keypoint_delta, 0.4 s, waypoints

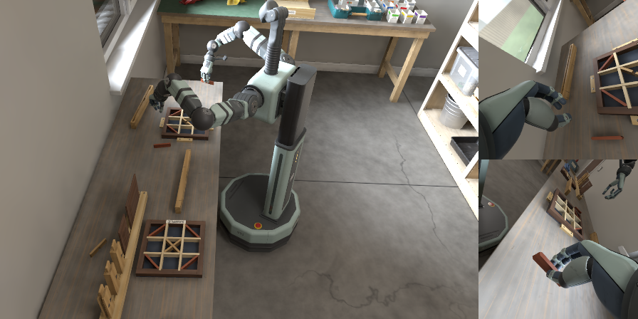R -112 1212 1928, -1 100 -1, -37 -1 -93, 4, tips 13 30 104, 20 46 105, 5 46 105, -8 34 49. L -313 1071 1431, 0 100 1, 66 1 -75, 17, tips 12 -24 104, 20 -54 105, 5 -54 105, -8 -34 56. Base. Camera 1277, 5 69 72, 100 -7 0

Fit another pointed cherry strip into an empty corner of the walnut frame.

R494485410499500492498499503t501510497i499495498m500494497r500501499 L500500499503500497497500504t500500500i500500500m500500500r500501499 B500500500
